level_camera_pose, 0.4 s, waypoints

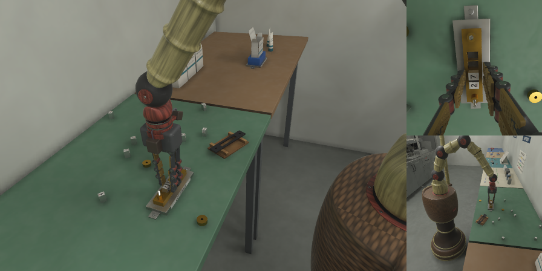R -134 568 619, -2 100 0, 92 2 -40, 31. Base. Camera 618, -4 57 82, 100 7 0
R467642405498600500592502460031 B500500500

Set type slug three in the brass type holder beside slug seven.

R469630414482598508580520444036
